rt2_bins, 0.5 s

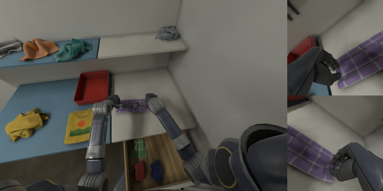R 518 -117 803, 14 5 -99, 99 -10 13, 10, tips 15 34 124, 21 59 125, 4 59 125, -12 60 122, -27 61 110. L 542 84 803, 12 -10 -99, -98 11 -13, 11, tips 15 -34 125, 21 -59 125, 4 -60 125, -12 -60 121, -28 -62 109. Base. Head -10 52. Camera 111 -18 1441, 60 -10 -79, -17 -98 0

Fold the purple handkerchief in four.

0 137 128 127 130 137 127 186 128 127 128 128 130 128 128 130 128 128 130 128 128 132 128 138 126 127 128 138 130 187 128 129 128 128 127 128 128 127 128 128 127 128 128 126 128 128 128 128 128 128
